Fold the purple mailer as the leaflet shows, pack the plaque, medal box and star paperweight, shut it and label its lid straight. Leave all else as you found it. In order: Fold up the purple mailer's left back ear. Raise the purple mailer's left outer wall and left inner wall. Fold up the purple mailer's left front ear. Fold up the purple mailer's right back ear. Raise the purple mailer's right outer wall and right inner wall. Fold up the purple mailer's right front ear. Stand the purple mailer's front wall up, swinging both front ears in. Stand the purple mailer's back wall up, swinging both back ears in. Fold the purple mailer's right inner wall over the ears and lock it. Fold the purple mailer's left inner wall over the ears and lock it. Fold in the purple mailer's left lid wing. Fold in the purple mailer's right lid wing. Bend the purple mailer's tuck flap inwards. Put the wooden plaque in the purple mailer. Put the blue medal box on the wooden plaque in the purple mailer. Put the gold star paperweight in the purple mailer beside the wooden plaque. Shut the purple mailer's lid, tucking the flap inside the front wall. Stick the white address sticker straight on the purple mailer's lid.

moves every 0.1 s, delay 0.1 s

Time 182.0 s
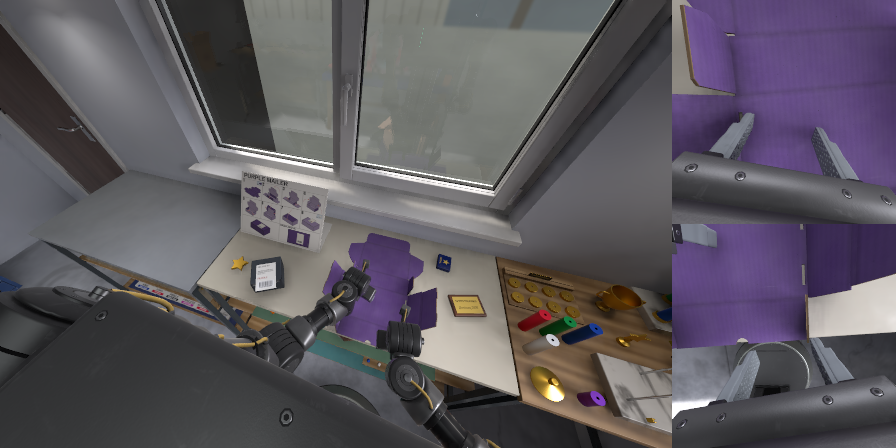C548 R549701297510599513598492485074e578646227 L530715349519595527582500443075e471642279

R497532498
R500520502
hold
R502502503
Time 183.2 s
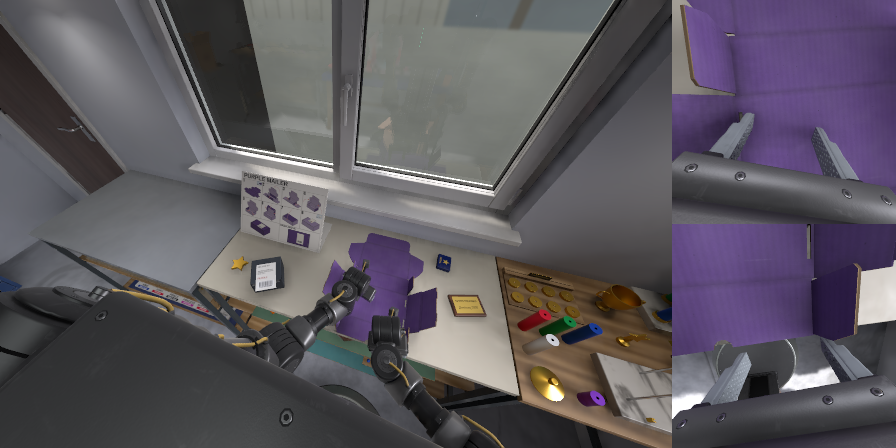C548 R548711295522598497597478488090e573644235 L530715349519594527582500443075e471642280

R506487512500491500500
R506488514500492501500
R506489517500494500500
R506491518500495500500
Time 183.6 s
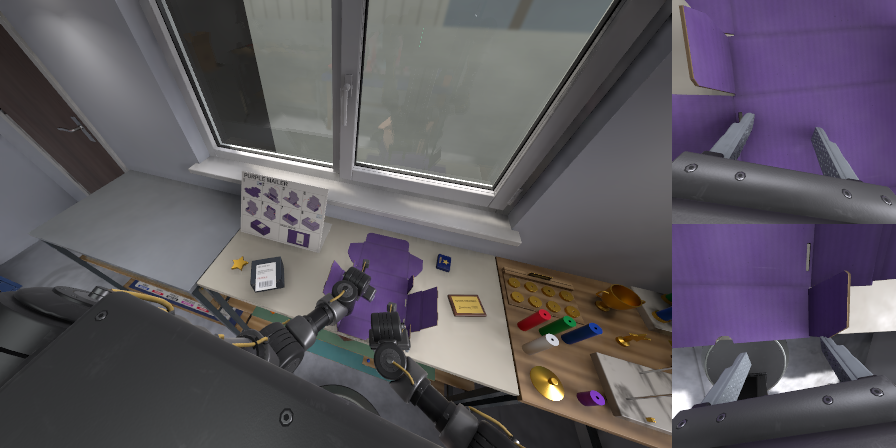C548 R550705298522597499597478497090e577643238 L531715350519594527582500443074e471642280

R506494519500497501500
R505495521499496501493
R502495528495484500500
R500496536490468500500
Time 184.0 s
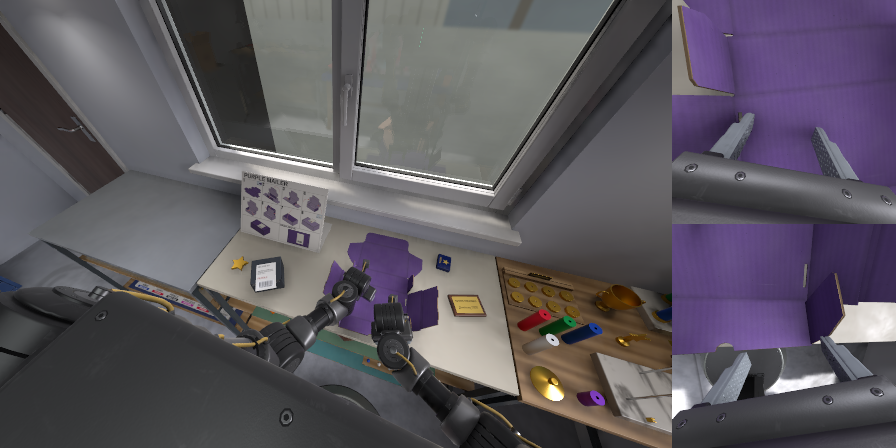C548 R551702303523597499597477500091e577643241 L531715350519594527582500443074e471642280

R503501542492457506506
R507505540495457512500
R507505526499471512500
R503502513500486506500
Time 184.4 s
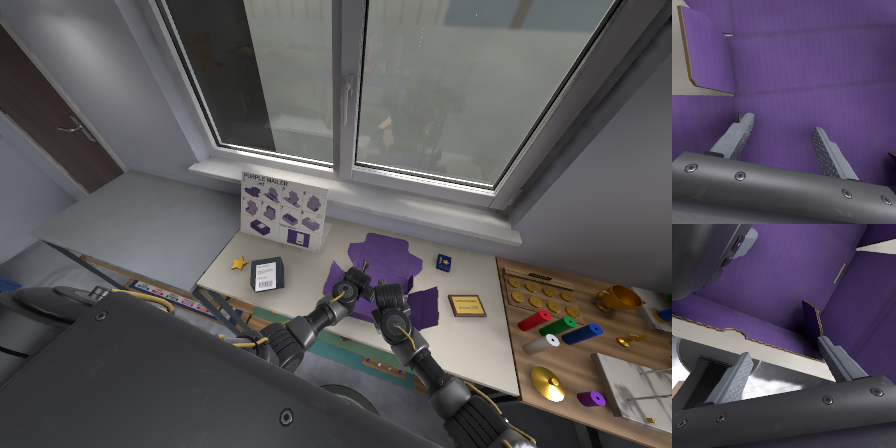C548 R553701316516599500586486550092e569641245 L531714349519594527582500443074e471642279

R500503504500496502500e500502495
R500503503500499501514
R502507506500497503500
R503513511500494507500
